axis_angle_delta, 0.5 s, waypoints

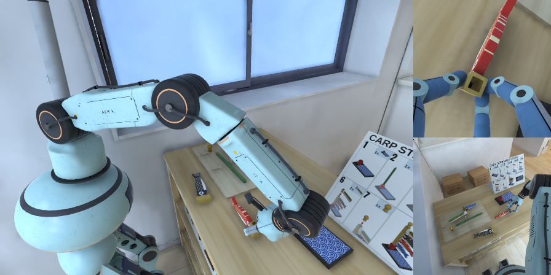R 426 -299 39, -2 60 -80, 100 1 -1, 10, tips 0 -28 146, 5 2 146, -4 2 146. Base. Camera 140 -685 606, 30 83 -47, 93 -37 -7

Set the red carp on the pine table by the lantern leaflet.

position: 0.0 0.0 -0.3; rotation: -0.82 -0.37 -0.44 0.2; gripper: 2.4; thumb: 0.0 2.6 -1.2; index: -3.0 -1.7 -2.8; middle: 3.0 -1.7 -2.8
base: 0.0 0.1 0.0
